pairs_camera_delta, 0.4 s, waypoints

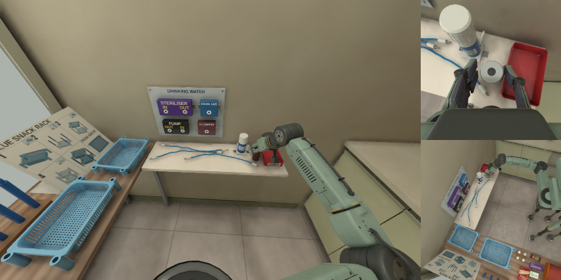R 237 49 725, -11 28 95, 98 -13 15, 55. Base. Head -16 38. Camera 554, 0 -79 -61

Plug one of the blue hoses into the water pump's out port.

position x=+0 y=-3 z=-7 rotation rx=+0.1 ry=+0.0 rz=+0.1 grip=+1 | base forward=+0 left=+0 turn_left=+0.0
